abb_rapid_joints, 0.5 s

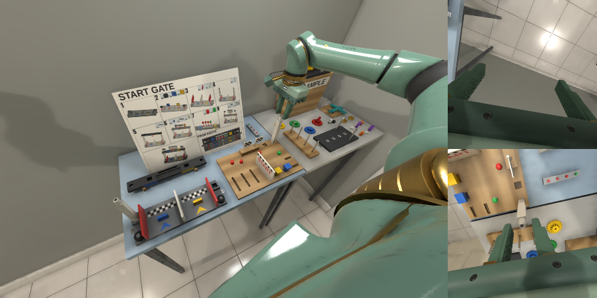R joints 108 82 -100 94 -123 107 -103, 443 -519 163, 0 0 -100, 99 -17 0, 30. L joints 141 58 -128 105 -102 101 -172, 474 338 250, 0 0 -100, 0 100 0, 110. Torso joints 276. Base. Camera 156 -46 529, 54 -39 -74, -58 -81 0
T_ROB_R: MoveAbsJ [108.4,82.2,-99.8,93.5,-123.1,106.9,-102.9], vmax, fine, tool0;
T_ROB_R: g_MoveTo 30.1;
T_ROB_L: MoveAbsJ [141.2,58.4,-128.1,105.1,-101.9,100.6,-172.4], vmax, fine, tool0;
T_ROB_L: g_MoveTo 110.0;
Set_torso [275.8];
Set_base [0.0,0.0,0.0];

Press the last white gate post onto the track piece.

T_ROB_R: MoveAbsJ [100.4,81.2,-101.2,92.5,-119.0,94.6,-97.4], vmax, fine, tool0;
